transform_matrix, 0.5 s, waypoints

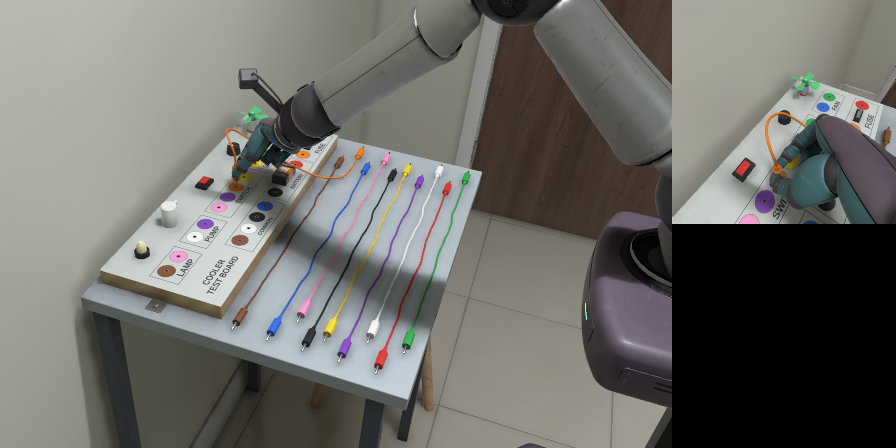R 714 -101 884, 53 24 -81, 26 -96 -11, 1, tips 15 35 124, 16 57 126, 7 45 64, -11 42 57, -22 41 52. Base. Camera 288 787 1534, 22 -76 -61, -94 -32 7
matrix: 0.807 0.259 0.530 0.714 0.154 -0.960 0.235 -0.101 0.570 -0.108 -0.814 0.884; gripper: 0.001; thumb: 0.015 0.035 0.124; index: 0.016 0.057 0.126; middle: 0.007 0.045 0.064; ring: -0.011 0.042 0.057; little: -0.022 0.041 0.052
base: 0.000 0.000 0.000

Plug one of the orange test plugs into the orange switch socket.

matrix: 0.807 0.260 0.530 0.714 0.153 -0.959 0.237 -0.100 0.570 -0.110 -0.814 0.875; gripper: 0.000; thumb: 0.015 0.041 0.122; index: 0.017 0.051 0.123; little: -0.021 0.041 0.052
